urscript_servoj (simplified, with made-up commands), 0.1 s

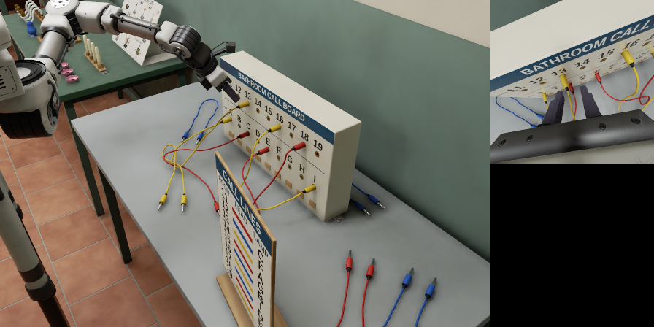R joints -60 107 87 121 -77 -63 -59, 773 -34 260, 55 -9 -83, -17 -99 -1, 32. Torso joints 687. Base. Camera 152 -1014 885, 44 66 -60, 82 -57 -2
servoj([-1.0498, 1.8733, 1.5241, 2.1079, -1.3474, -1.1081, -1.0229])
rq_move(182)
set_torso([0.687])
set_base([0.000, 0.000, 0.0000])

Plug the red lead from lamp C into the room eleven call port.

servoj([-1.1037, 1.8106, 1.4526, 2.1635, -1.4518, -1.0729, -0.7290])
